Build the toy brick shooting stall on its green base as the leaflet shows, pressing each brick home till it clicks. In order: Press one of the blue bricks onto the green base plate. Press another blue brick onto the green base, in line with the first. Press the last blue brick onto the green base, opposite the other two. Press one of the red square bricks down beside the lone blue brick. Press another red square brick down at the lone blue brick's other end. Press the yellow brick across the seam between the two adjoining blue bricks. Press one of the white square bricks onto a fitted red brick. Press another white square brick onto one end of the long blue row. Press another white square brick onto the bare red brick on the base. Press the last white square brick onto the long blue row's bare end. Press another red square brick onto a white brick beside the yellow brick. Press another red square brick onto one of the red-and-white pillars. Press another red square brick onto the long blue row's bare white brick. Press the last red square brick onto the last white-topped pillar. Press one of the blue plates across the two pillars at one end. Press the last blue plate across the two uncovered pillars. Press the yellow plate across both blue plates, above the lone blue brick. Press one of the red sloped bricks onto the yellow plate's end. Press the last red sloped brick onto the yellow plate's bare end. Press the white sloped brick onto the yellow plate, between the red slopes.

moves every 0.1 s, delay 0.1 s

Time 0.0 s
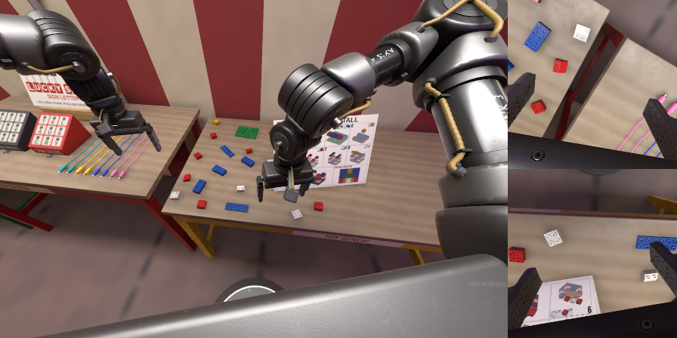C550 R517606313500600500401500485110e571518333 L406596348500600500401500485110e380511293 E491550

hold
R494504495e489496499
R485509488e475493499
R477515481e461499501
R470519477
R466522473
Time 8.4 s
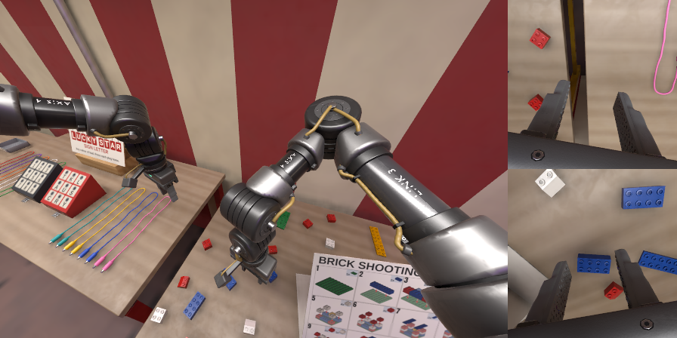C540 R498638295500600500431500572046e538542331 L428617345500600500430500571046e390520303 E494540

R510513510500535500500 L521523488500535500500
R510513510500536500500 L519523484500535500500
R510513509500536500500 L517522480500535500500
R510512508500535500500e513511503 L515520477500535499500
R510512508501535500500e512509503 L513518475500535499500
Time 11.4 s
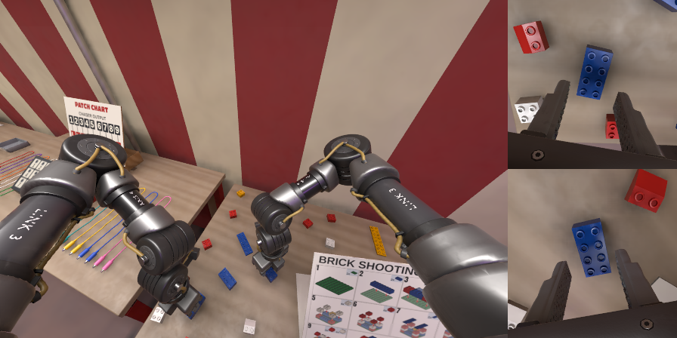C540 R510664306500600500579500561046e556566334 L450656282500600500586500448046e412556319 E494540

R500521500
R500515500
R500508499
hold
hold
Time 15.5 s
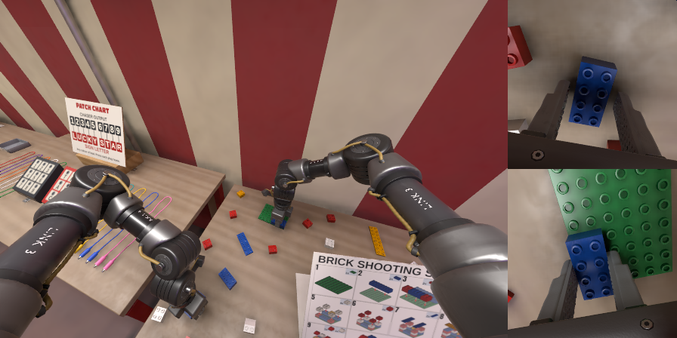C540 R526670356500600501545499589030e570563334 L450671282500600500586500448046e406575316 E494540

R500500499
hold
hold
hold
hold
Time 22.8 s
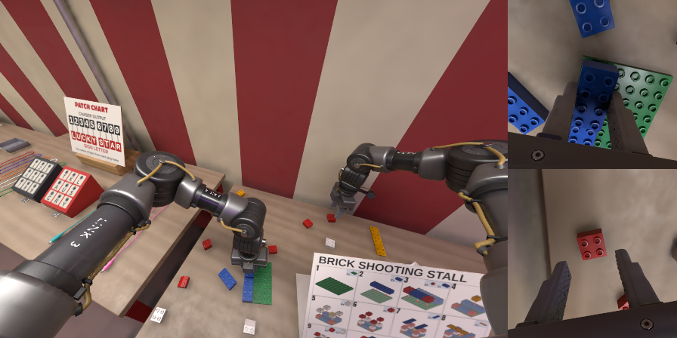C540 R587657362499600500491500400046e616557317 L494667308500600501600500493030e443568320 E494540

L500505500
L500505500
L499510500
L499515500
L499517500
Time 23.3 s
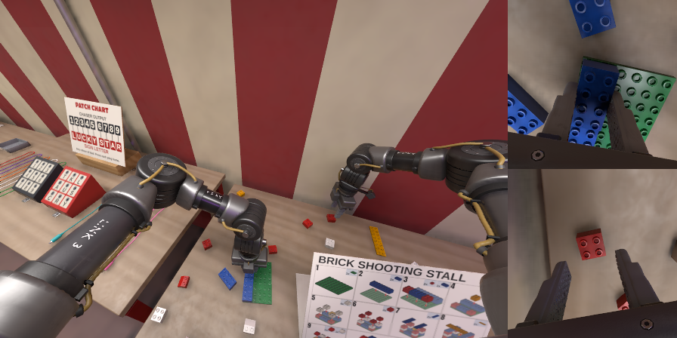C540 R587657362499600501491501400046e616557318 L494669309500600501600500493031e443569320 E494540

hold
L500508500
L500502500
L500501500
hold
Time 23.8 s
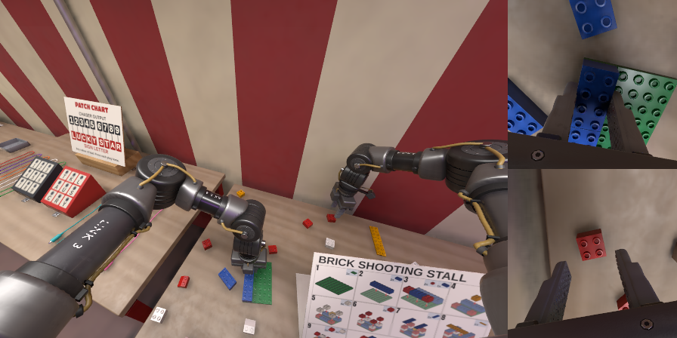C540 R587657362499600500491500400046e616557317 L494669308500600501600500493030e443569319 E494540

hold
hold
L500500500499500500516
hold
L500501500500500500500
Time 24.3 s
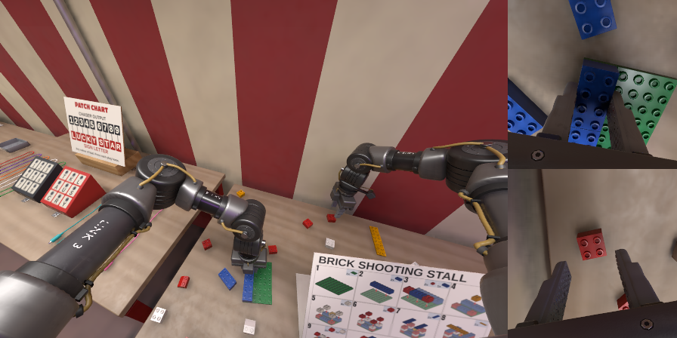C540 R587657362499600500491500400046e616557317 L494669308500600500600500493042e443569319 E494540

hold
L500498499
L498488499500498500500
L496477498499495500500
L491473496499486500500e490480503
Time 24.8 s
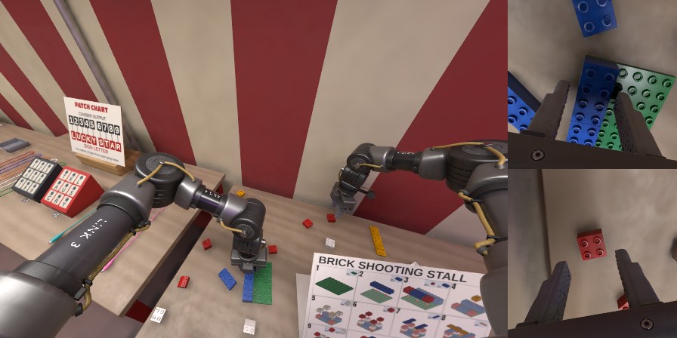C540 R587657362499600500491500400046e616557317 L493664308500600500600500496046e441566320 E494540

L485474494499476500500e483481503
L478480492500470500500
L473487490500469500500
L470493489500469500500
L471497489500470501500e478495500
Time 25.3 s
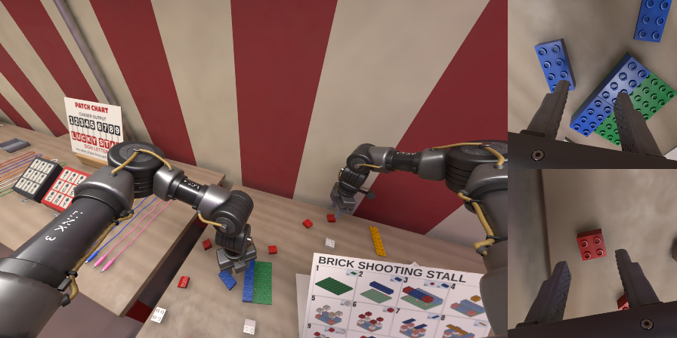C540 R587657362499600500491500400046e616557317 L482656303500600500590500544046e430561321 E494540

L476502490499473501500e485491500
R500500500 L482506493499478500500e489495499
L490505496500487500500e493502499
hold
hold
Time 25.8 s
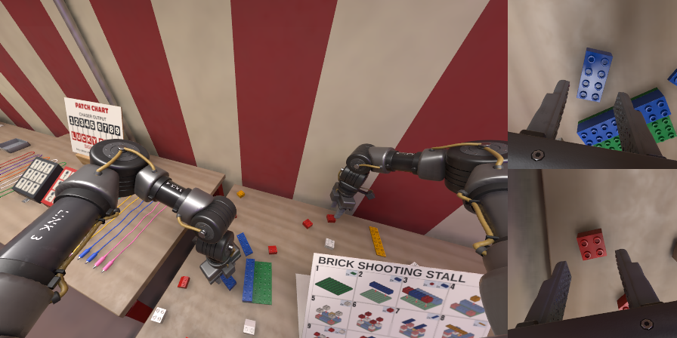C540 R587657362499600500491500400046e616557317 L474657300500600500571500570046e424560321 E494540

hold
L501510500500500500500
L501521500500499500500
L501527500
L501525501
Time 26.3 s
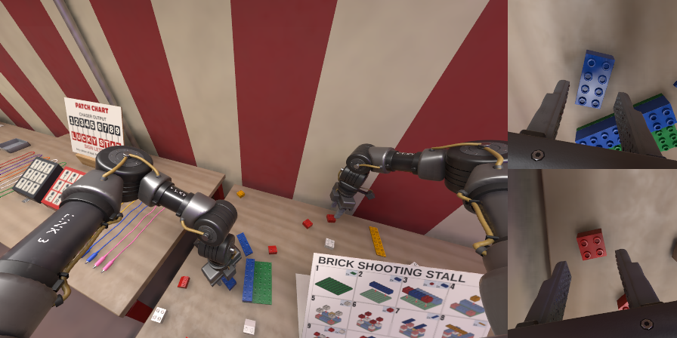C540 R587657362499600500491500400046e616557317 L474664300500600500570500571046e425566320 E494540

L501521500
L500516500
hold
L500502500
L500500500
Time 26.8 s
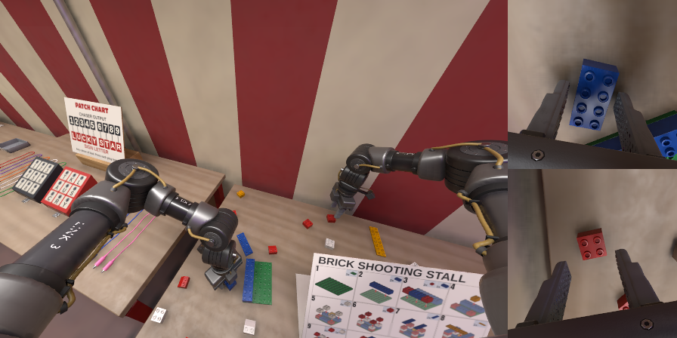C540 R587657362499600500491500400046e616557317 L474671300500600500571500571046e425572319 E494540

hold
L500500500500500500460
L500500500500500500460
L500500500500500500460
L500500500500500500465
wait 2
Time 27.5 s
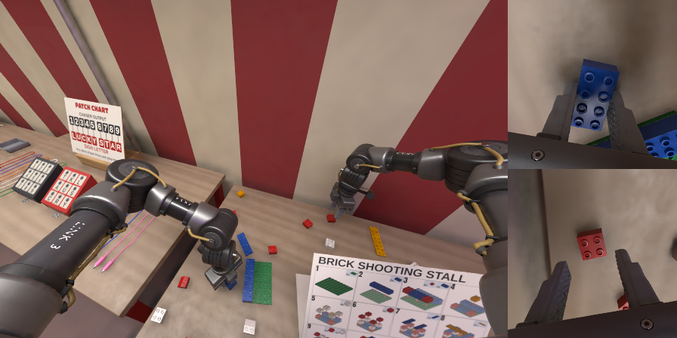C540 R587657362499600500491500400046e616557317 L474671300500600500570500571030e425572319 E494540

L500498500500501500500
L500487500500503500500
L503474500500507500500
L510465499500515500500e511467505
L519463498500523500500
L532471498500526500500
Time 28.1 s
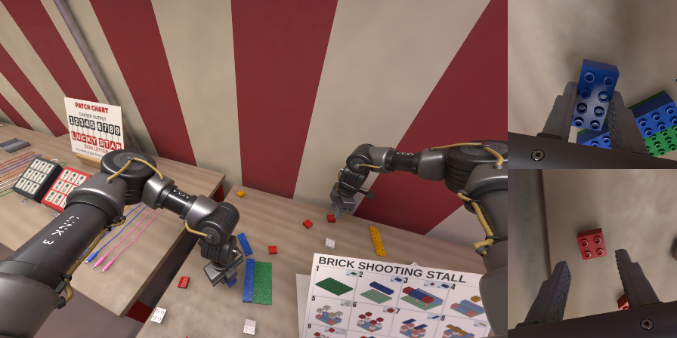C540 R587657362500600500491500400046e617557317 L477660300500600500581500559030e429560321 E494540

L543482498500528500500
L548496498500528501500
L549504498500527500500
L545511497500525500500
L538515497500523499500
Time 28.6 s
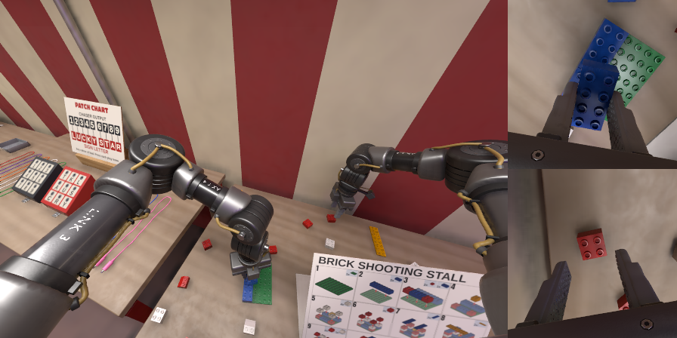C540 R587657362499600500491500400046e616557317 L502656299499600500600501509030e452558319 E494540

L525519498500516499500
L513519500500509499500e508522496
L504513500e501519498
hold
hold
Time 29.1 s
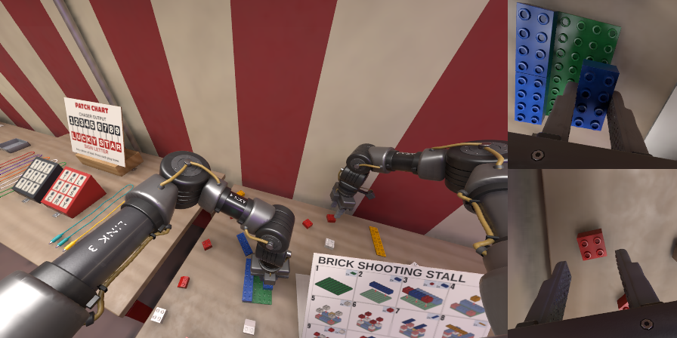C540 R587657362499600500491500400046e616557317 L509663299500600499600500492030e459566317 E494540

hold
L500508500501500500500
L500516500
L500515499
R500502500 L500509500
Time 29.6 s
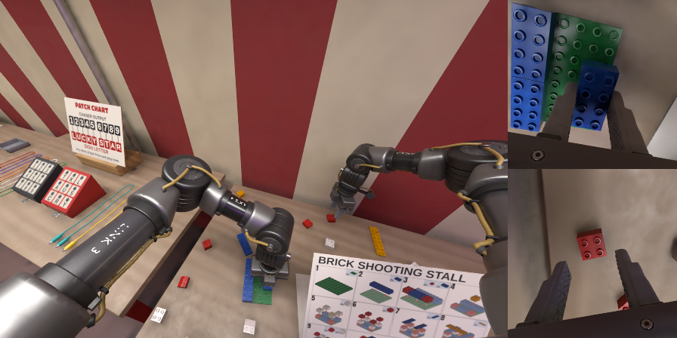C540 R587657362499600500491500400046e616557317 L509667299500600500600500492030e459569316 E494540

R500510500 L500506500
R500520500 L500505500
R499525500 L500509500
R499526501 L500514500e497516498
R500522501 L500514500e497521497
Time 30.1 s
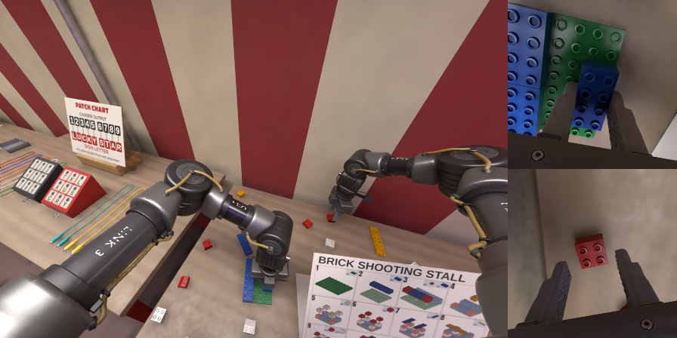C540 R587665362499600500491500400046e614563319 L509669299500600501600500492030e459572316 E494540

R500516501 Le495517498
R501508501 L500507500
L500502500
R501501501 L500500500
hold
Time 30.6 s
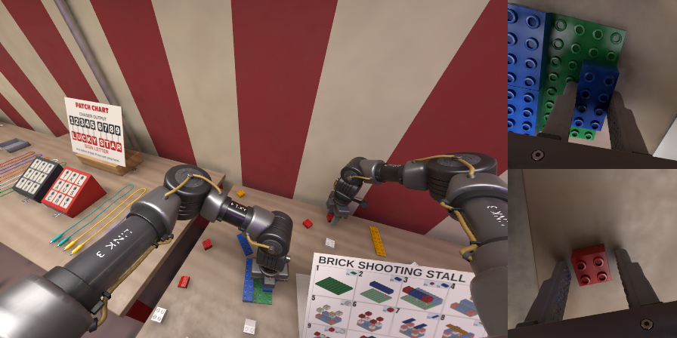C540 R587671362499600500491500400046e613566319 L509669299500600501600500492030e458573316 E494540

hold
hold
hold
R500500500500500500460 L499500500500500500516
R500500500500500500460
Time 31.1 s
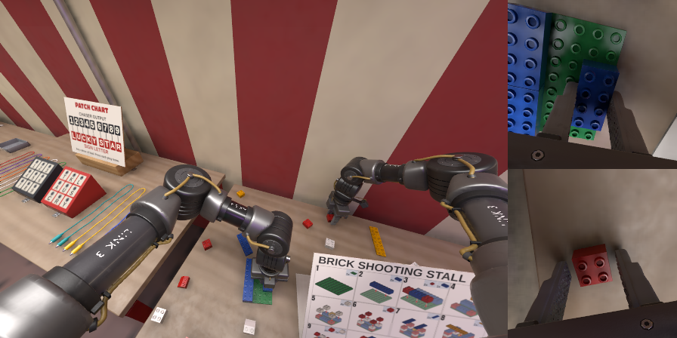C540 R587671362499600500491500400046e613566319 L509669299500600501600500492030e458574316 E494540

R499500499500500500460
R499500499500500500469 L500500499
R499498500 L500498500
R497487498500497499500 L499487502499500500500
R492475495500493499500 L496476507499499500500
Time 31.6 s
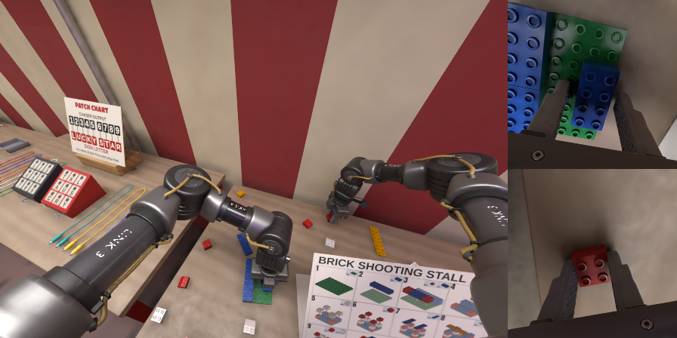C540 R587670362500600500491500400030e613564319 L509669299500600500600500492046e457572316 E494540

R480471487500485500500e502476501 L490472518500497500500
R467475478499478500500e497480504 L483475530500495500500
R458485472499475500500e492488506 L478483539500494500500
R454493471499474500500e486494509 L476490544500493500500
R455497471499474500500 L475496546500494500500
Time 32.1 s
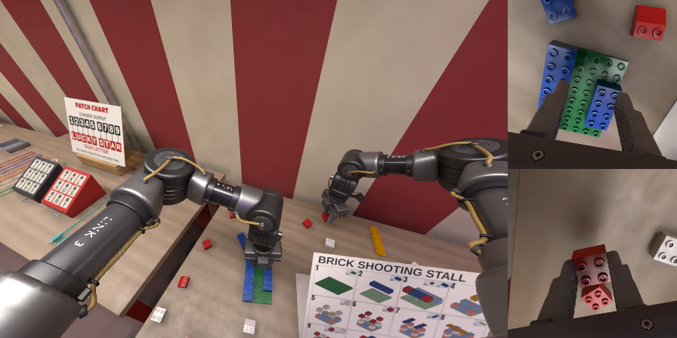C540 R572659352500600500525500403030e611556321 L502657313500600500600500500046e446562320 E494540

R455497470500474500500 L475498545500494500500
R454497469500474500500 L475498546500494500500
R455497470500474500500 L476497545500493500500
R455498470499474500500e465498516 L475497545500493500500
R455498470499474500500e460497516 L475498545501494500500
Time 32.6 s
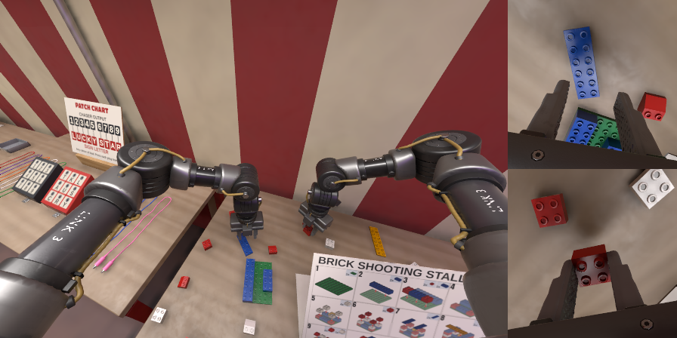C540 R548658337500600501566500425030e597556328 L489656336500600499599500512046e436560321 E494540

R454498470500474500500 L475498546501494500500
R454497470500474500500 L476498546501494500500
R454498470500474500500 L477499543500494500500
R456499471500474500500 L480501538500495500500
R458503472499476500500 L485505529501496500500
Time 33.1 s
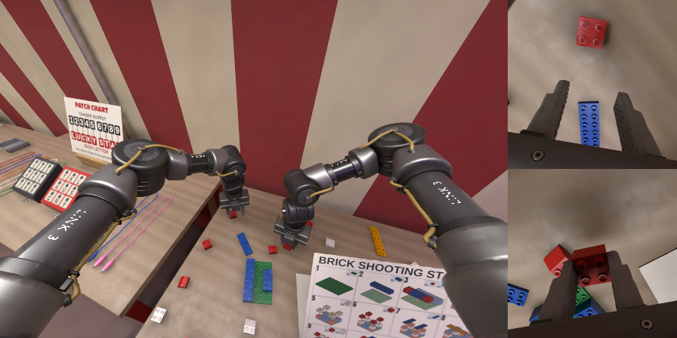C540 R522656319500600500595500469030e572556334 L475655362500600499597500523046e437560321 E494540

R462508475499478500500e453509502 L489507520501496500500
R474515483500485501500e468511500 L494506510
R485518490500491501500e481513499 L498502504
R495513496e494511499
Re498504499
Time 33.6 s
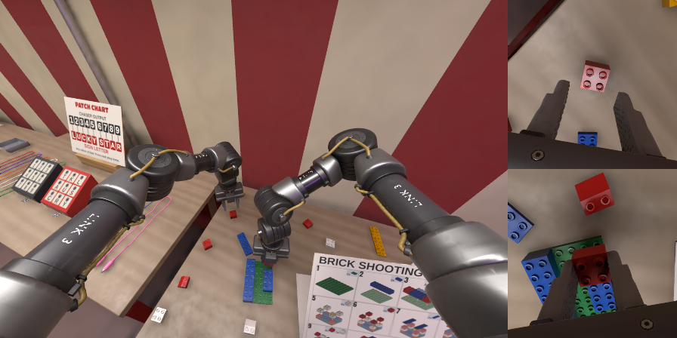C540 R510662312500600500600500493030e558562334 L472657367500600500596500526046e440563321 E494540

hold
hold
hold
hold
R500505499
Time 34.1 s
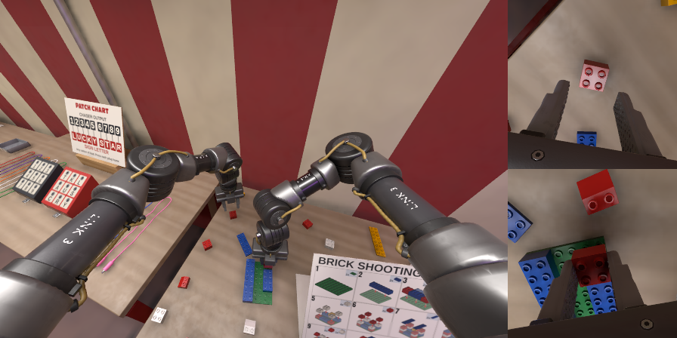C540 R510664312500600500600500492030e557562334 L472658367500600500596500526046e440563320 E494540

R500511498
R500512498
R500508499
R500506499
R500505500 L500502500
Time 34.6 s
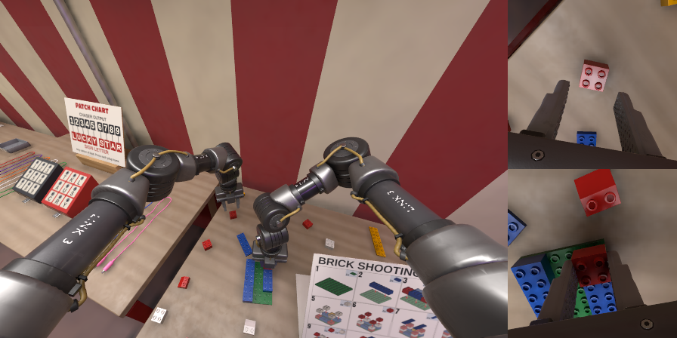C540 R510668311500600500600500492030e557567334 L472658367500600500596500526046e440563320 E494540

R500505500 L501511500
R500505500 L501520499500499500500
R500508499 L501525499
R500511499 L501525501
R500506499 L501521501
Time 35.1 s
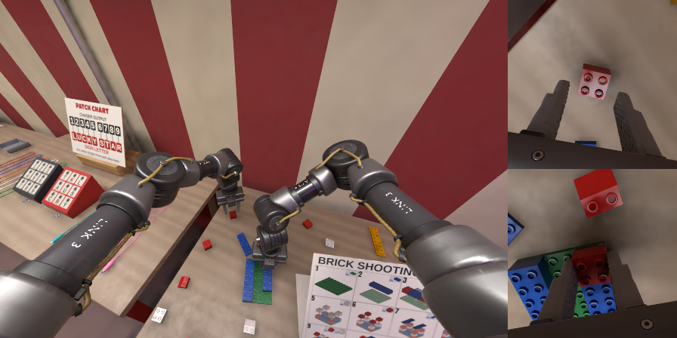C540 R510670311500600500600500493030e557568334 L473666367500600500596500527046e444571319 E494540

R500502499 L500516500
R500501499 L500509501
hold
hold
hold
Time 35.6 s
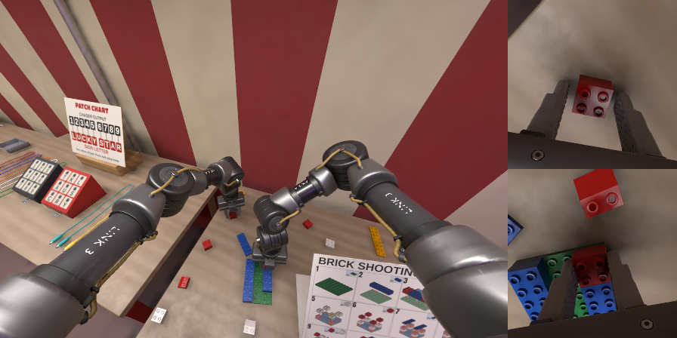C540 R510670311500600500600500492030e557568333 L473672367500600500596500527046e446574318 E494540

R500501500500500500516 L499499500500500500460
L499500500500500500460
L500500500500500500460
hold
L500500500500500500469
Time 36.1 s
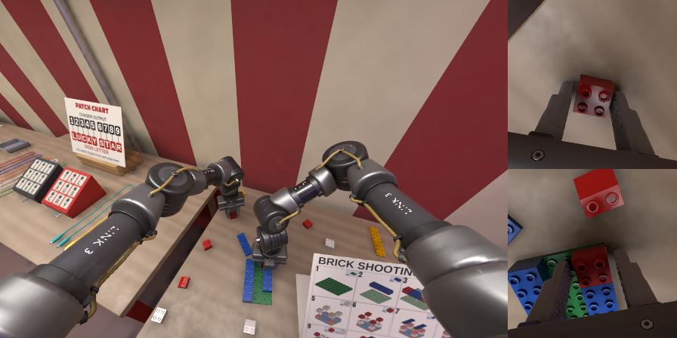C540 R510670311500600500600500492046e557568333 L473671367500600500596500527031e446574318 E494540

hold
R501497500 L500498499
R502487501 L501487497
R505476502 L503476492500502501500
R513469505 L509472479500504500500
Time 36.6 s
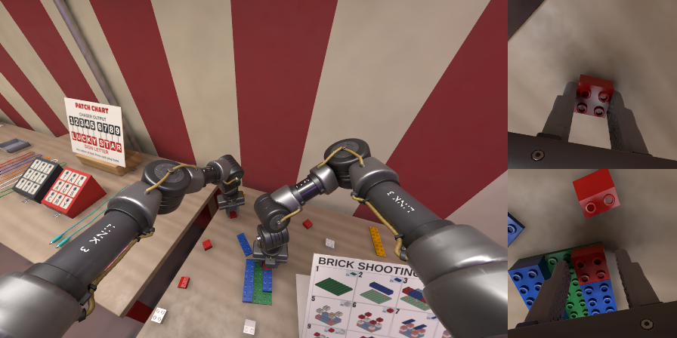C540 R511665311500600500600500492046e559564334 L473667365500600500596500526030e443570319 E494540

R522467510 L515476465500505500500
R532470515 L519483457500505500500e479484503
R537475517 L521492453499506500500e490491502
R540479519 L522496452499506500500e497495501
R541481520 L522497451499506500500
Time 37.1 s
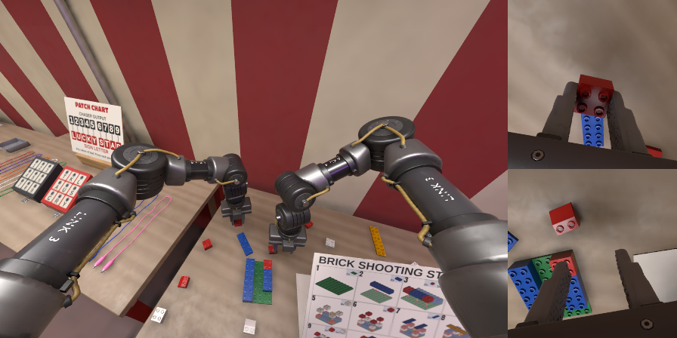C540 R527650319499600500600501492046e578550333 L483658344500600501599500517030e434562321 E494540

R538484518 L521498451499505500500
R534485516 L521498450499506500500
R527488513e528487489 L521498451499506500500
R521491510e520489491 L522498452499506500500
R512495505 L521498452499506500500e526497498
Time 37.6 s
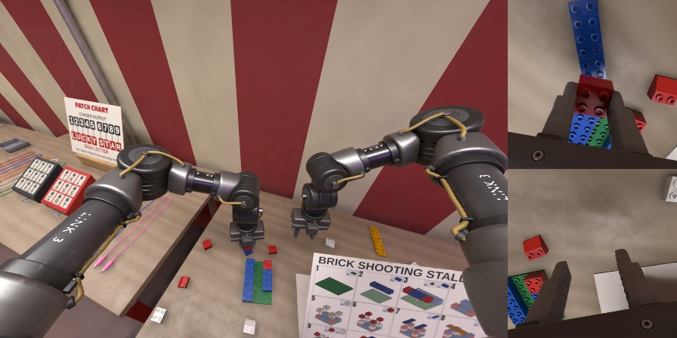C540 R543643327499600500600501493046e596543327 L494657319500600500600500506030e439563321 E494540

R504498502 L521497451500506500500e531491497
L521498451500506500500e531493496
L520500452499505500500
L519503456499505500500
L517508461500505500500
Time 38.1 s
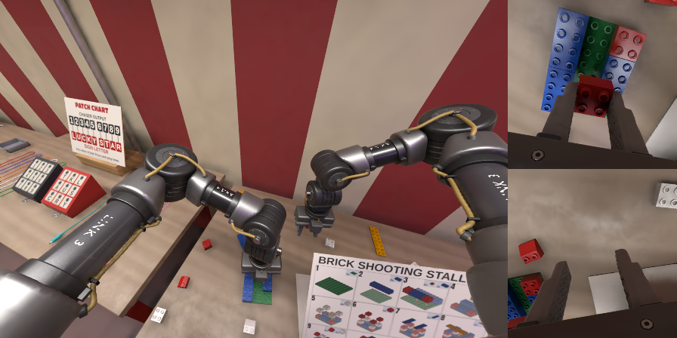C540 R545643327500600500600500492046e597543327 L506657292500600500600500495030e455563318 E494540

L511515473500504500500
L507518485
L503512494
hold
hold
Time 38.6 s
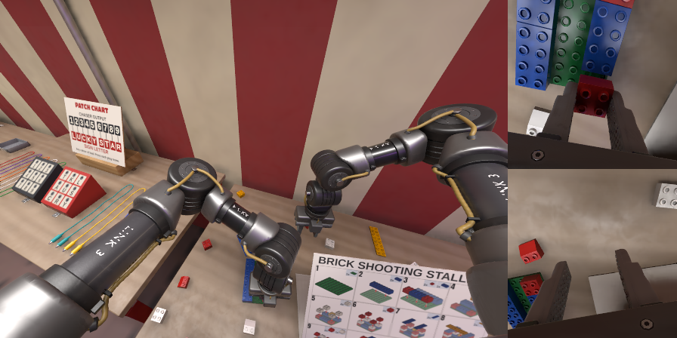C540 R545643327500600500600500492046e597543327 L508663286500600500600500493030e462568315 E494540

hold
L500507500
L500512500
L500512500
L500508501
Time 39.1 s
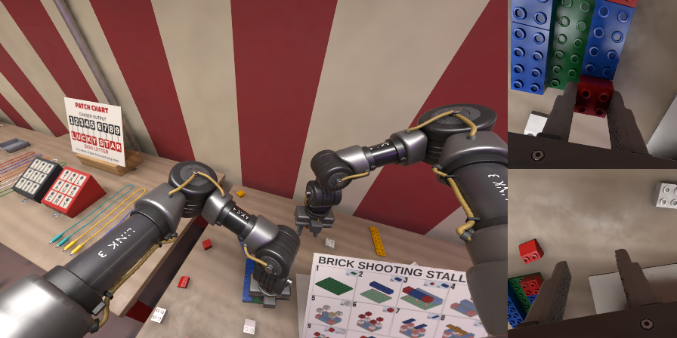C540 R544643327500600500600500492046e597543327 L508667286500600500600500493030e462571315 E494540

L500506501
L500505500
L500505500
L499505500
L499508500
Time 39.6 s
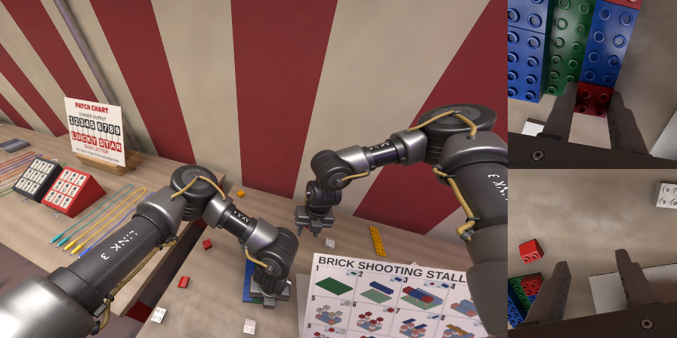C540 R545643327500600500600500492046e597543327 L508669287500600500600500493030e462573315 E494540

L499511500
L499506500
L499502500
L499501500
hold
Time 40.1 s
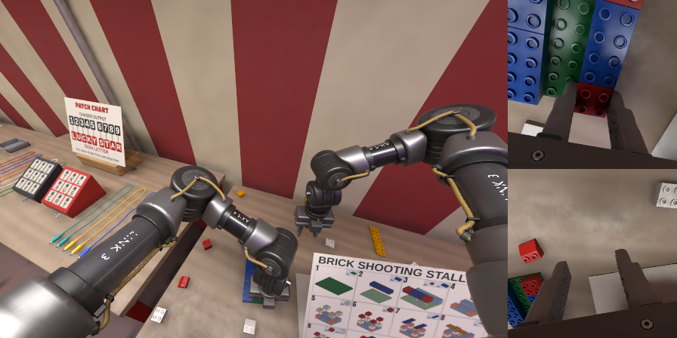C540 R544643327500600500600500492046e597543327 L508669287500600500600500493030e462574315 E494540

hold
L499501500500500500516
hold
hold
hold
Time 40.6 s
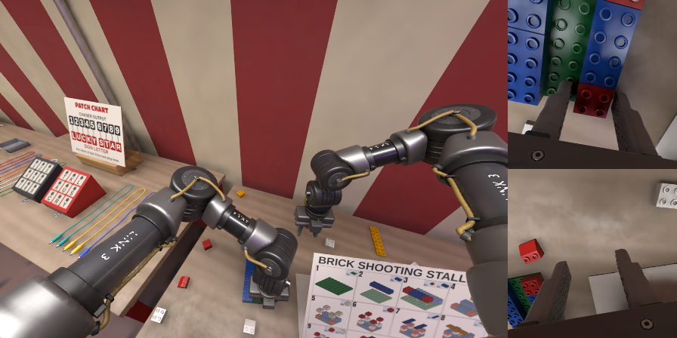C540 R544643327500600500600500492046e597543327 L508670287500600500600500493046e461574315 E494540

R498499501 L500497500
R489498508 L497485502
R479497517 L492472505
R469496525 L480465512
R464494530 L468466519
